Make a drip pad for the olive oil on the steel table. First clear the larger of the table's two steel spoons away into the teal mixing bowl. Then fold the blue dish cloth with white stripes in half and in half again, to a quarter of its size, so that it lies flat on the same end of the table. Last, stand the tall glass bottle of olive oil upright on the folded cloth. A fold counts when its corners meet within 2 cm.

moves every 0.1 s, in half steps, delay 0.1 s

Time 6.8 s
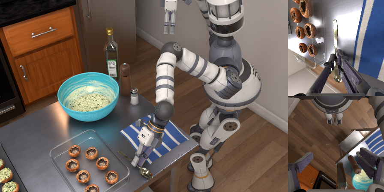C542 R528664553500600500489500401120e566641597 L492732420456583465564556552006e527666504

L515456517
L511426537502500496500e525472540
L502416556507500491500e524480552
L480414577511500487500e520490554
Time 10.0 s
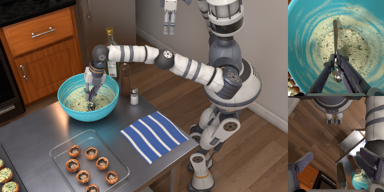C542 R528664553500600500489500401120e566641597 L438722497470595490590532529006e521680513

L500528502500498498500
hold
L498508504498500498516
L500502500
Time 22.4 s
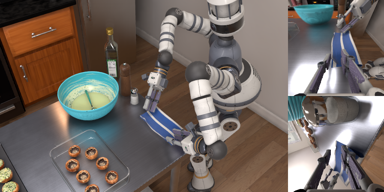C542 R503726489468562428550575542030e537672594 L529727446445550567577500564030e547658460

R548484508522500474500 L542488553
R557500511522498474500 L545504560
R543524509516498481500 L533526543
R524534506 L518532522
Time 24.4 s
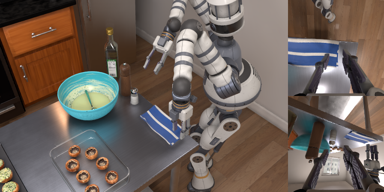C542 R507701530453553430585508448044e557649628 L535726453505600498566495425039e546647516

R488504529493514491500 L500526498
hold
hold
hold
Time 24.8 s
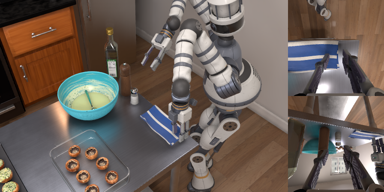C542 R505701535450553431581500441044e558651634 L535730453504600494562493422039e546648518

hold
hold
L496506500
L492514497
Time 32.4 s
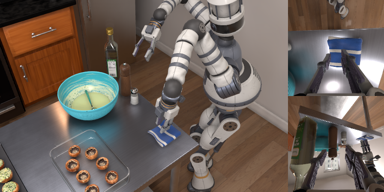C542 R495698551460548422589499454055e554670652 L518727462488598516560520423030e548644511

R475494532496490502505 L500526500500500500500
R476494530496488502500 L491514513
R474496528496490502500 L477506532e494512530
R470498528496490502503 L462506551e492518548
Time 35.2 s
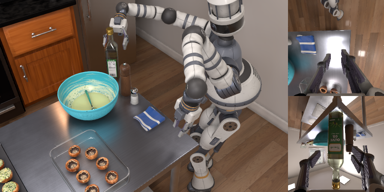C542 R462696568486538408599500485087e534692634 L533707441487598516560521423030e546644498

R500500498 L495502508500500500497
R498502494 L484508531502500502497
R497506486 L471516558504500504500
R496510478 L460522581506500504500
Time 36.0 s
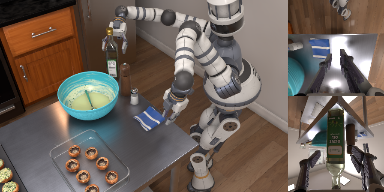C542 R461699562486538408599500485087e533693631 L522714463483596521560527425023e545648514

Le524482500
R500498496 L493500511502500502497e529476492
R497508484 L476512544504500502500
R494512473 L460520579506500504500
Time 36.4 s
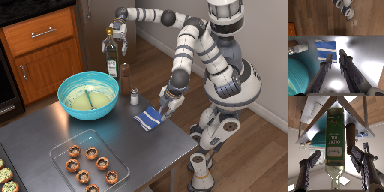C542 R462699559486538408599500485087e533693631 L519715468482596523559529425020e548646518

R494516469 L452526599508500505500e526504548
R496512470 L452528597509498507496e544484526
R498508474 L457534585508498507500e544478507
R498506478 L464540569506500504500e526484498
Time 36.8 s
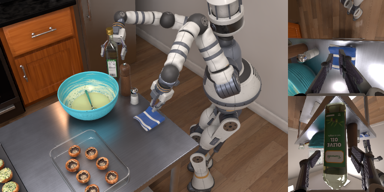C542 R461702554487538408599500485087e531694627 L510721486478594527559535427016e553646526

R495510482 L474548546504500502500
R495506484 L484546525e493498489
R497506484 L493536509e493496483
R499504488 L498522502e499492482
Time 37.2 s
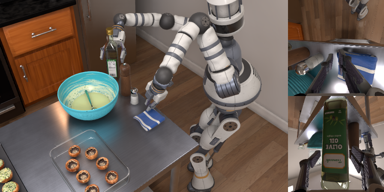C542 R460704550487538408599500485087e531695624 L505730495478593529558536428016e555645526

R498504494
hold
hold
R500500500500500500460
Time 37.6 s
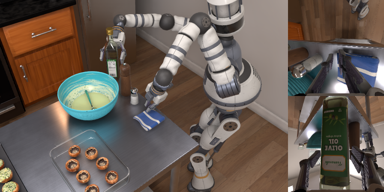C542 R460704549486538408599500485087e530695623 L505731495477593529558537428016e555644524

R500500500500500500460
R500500500500500500460
R500500500500500500460
R500500500500500500460
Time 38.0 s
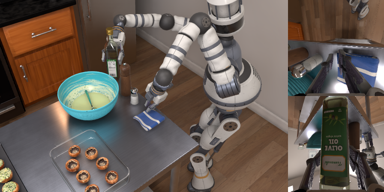C542 R460704549486538408599500485068e530695623 L505731495477593529558537428016e555644524

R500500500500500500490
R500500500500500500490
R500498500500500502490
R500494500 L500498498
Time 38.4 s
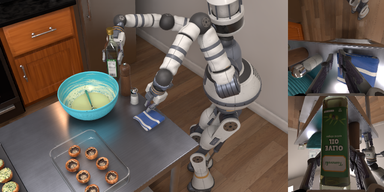C542 R460704549486538408599499485063e530695624 L505731495477593529558537428016e555644524

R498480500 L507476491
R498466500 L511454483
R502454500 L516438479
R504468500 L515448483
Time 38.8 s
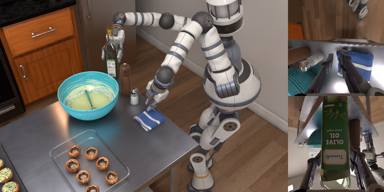C542 R460699549486537408599501485064e530693623 L506725493477593529558537428016e558643523

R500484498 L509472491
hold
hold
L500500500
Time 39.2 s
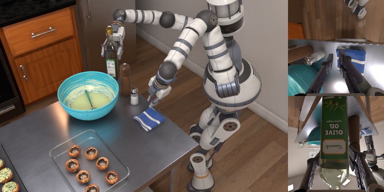C542 R460697549486538408599500485066e531691621 L508720491477593529558537428016e561641523

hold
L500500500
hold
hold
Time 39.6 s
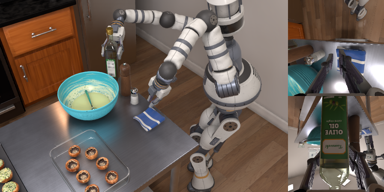C542 R460696549486538408599500485064e530691621 L508720491477593529558537428016e561641523

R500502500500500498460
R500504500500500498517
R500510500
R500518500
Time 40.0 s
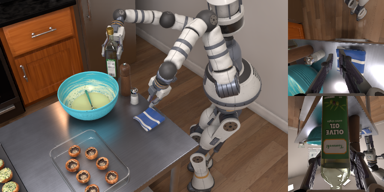C542 R460696549486537408599500485061e530691621 L508720491477593529558537428016e561641523

R500532500
R498544498
R498536498
R502518500
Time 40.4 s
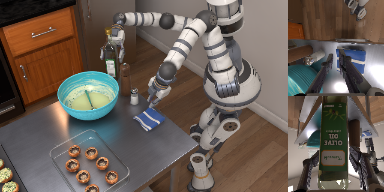C542 R460702549486538408599500485078e530693623 L508720491477593529558537428016e561641523

hold
R500504500
hold
R500500500500500500460
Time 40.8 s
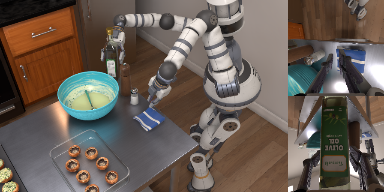C542 R460704548486538408599500485078e530695624 L508720491477593529558537428016e561641523

R500500502500500500460
R500500500500500500460
hold
R502502500500498500460
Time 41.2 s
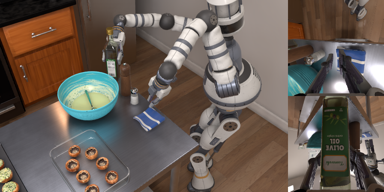C542 R460704549486538408599500485061e530695624 L508720491477593529558537428016e561641523

R500502500500500500490
R500500500500500500490
R500500500500500500490
R500492500
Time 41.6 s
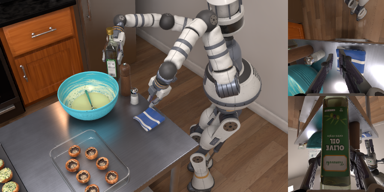C542 R460704549486538408599499485061e530695624 L508720491477593529558537428016e561641523

R500478500
R500462500
R502454500
R502464500
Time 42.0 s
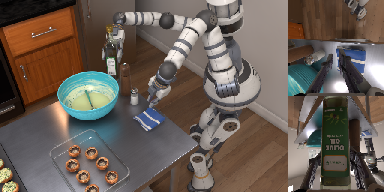C542 R460700549487538408599500485061e530693622 L508719491477593529558537428016e561641523

hold
hold
hold
hold
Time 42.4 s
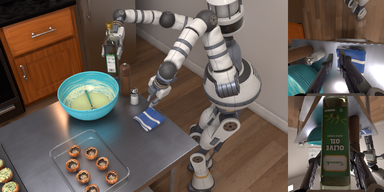C542 R460697549487538408599500485061e530690621 L508720491477593529558537428016e561641523

R517492507e506508531 L510494479
R535490517 L520488453
R558484527 L530478424e496486454
R576484530500500500500 L537474409e490488447
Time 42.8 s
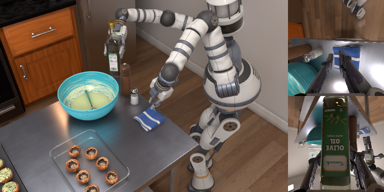C542 R464696551486538408599500485061e532692627 L510718485477593529558537428016e562640520

R591484515500500500500 L542474399e476498450
R597486494 L546478397e462508453
R593488461 L548480393e452516452
R581490436 L548480395e452520446
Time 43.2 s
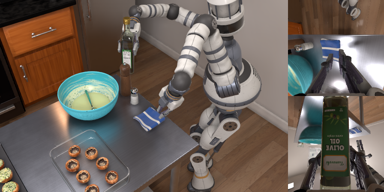C542 R481693552484537408599500483061e539691645 L519713465477593530558538428016e558639509

R575496418502500498500 L550482396e451524438
R567494413 L550484402e457526432
R563490409 L545484415e475518434
R556496404500500500500 L535492435
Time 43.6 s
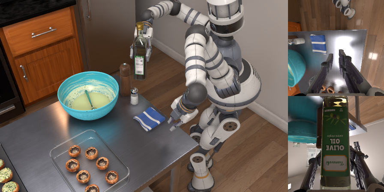C542 R495691536484538409599500483061e541684645 L529709446477593529558538428016e549642497

R546494399 L519494463
R536494399500502500500
R526496394 L500500498
R517496391
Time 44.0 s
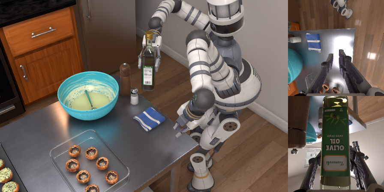C542 R504691516484537409598499483061e539674633 L532708439477593529558537428016e549643489

R507496388500502502500
R499496390500504502500
R496496391
R494498397
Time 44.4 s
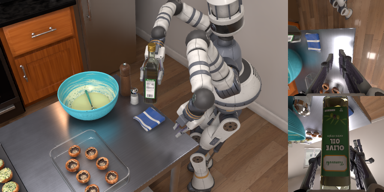C542 R506691493483538409598500482061e538668612 L532708439477593529558537428016e549644489

R494514417
R495530441498504500500
R496542472
R497542492
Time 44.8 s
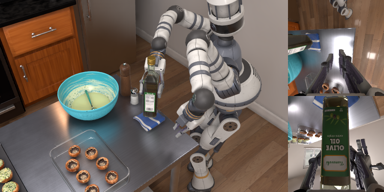C542 R505696478482537409598499481061e538670595 L532708439477593529558537428016e549644489

R498532500
R498520502
R500510502
R500508502
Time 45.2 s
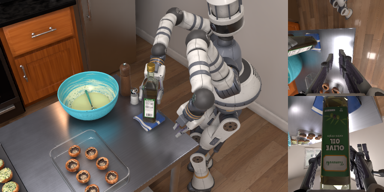C542 R505702477482537409598500480061e537672593 L532708439477593529558537428016e549644489

R500504502
R500506500502500500529
hold
hold
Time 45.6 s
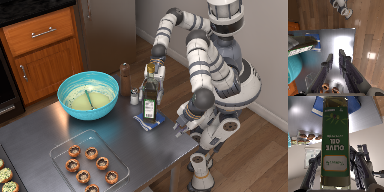C542 R505703478482537409598499480061e537672593 L532708439477593529558537428016e549644489

hold
hold
hold
hold
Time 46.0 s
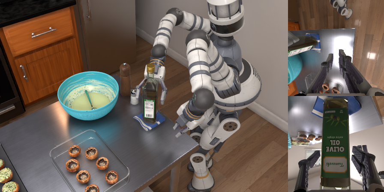C542 R505704478482538409598500480090e537672593 L532708439477593529558537428016e549644489

hold
R506494523
R510490547
R514482573
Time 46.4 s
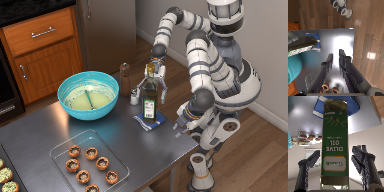C542 R505703480481538409598500480090e537671594 L532708439477593529558537428016e549644489

R517478588
R521470596
R521464596500498500500
R518466584e513498587
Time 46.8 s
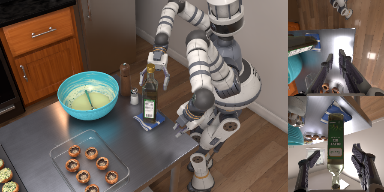C542 R509698497481537409598500479090e540664610 L532708439477593529558537428016e549644489

R513474563e510506571
R507486535e505506539
R505494512e501504514
hold
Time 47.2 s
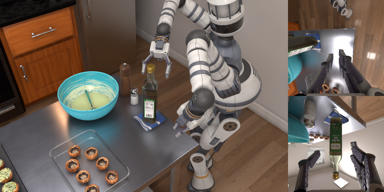C542 R511694508482537409598500480090e543663624 L532708439477593529558537428016e549643489

hold
hold
hold
hold
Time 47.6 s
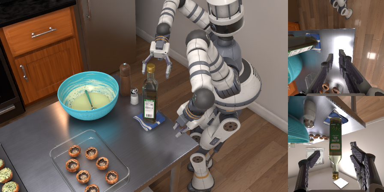C542 R511694508482537409598500480090e542664624 L532708439477593529558537428016e549644489

hold
hold
hold
hold
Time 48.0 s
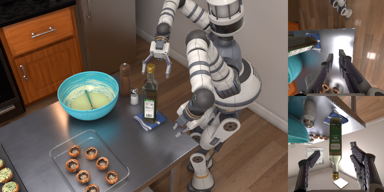C542 R511694508482538409598500480090e542664624 L532708439477593529558537428016e549644489

hold
hold
hold
hold
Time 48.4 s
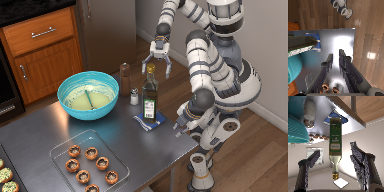C542 R511694508482538409598500480090e542664624 L532708439477593529558537428016e549644489

hold
hold
hold
hold
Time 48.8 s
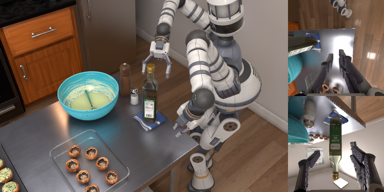C542 R511694508482538409598500480090e542664624 L532708439477593529558537428016e549644489

done
